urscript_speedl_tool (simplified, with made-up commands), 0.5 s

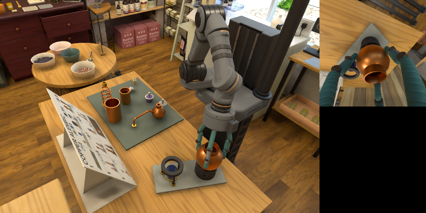R 195 686 486, -8 95 -29, 99 11 9, 97. Base. Camera 1641, 1 67 74, 100 -1 0

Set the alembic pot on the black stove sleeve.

speedl(in_tool([0.007, 0.000, 0.014, 0.01, -0.02, 0.00]), a=5)
rq_move(80)
set_base([0.000, 0.000, 0.000])
